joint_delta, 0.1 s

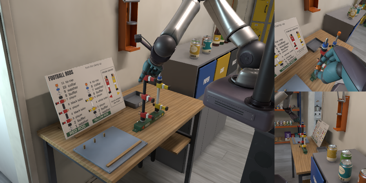R joints -1 50 71 121 88 -90 2, 399 252 286, 38 25 -89, 55 -84 0, 3, tips 16 34 124, 16 59 125, 7 45 62, -11 43 56, -22 42 51. Torso joints 722. Base. Camera -320 894 652, 69 -60 -41, -64 -77 4

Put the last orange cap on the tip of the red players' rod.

R584432568468615453475497t501510497i502490497m500500500r500500500l501500501
